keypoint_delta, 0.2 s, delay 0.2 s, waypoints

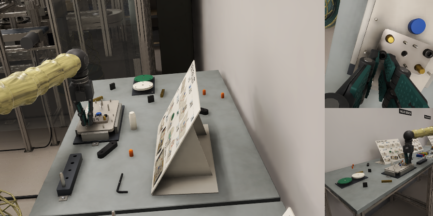R -336 601 1254, 0 100 0, 100 0 8, 12. Base. Camera 672, -3 42 91, 100 8 0

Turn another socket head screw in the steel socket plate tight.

R494499501512501508488501493 B500500500
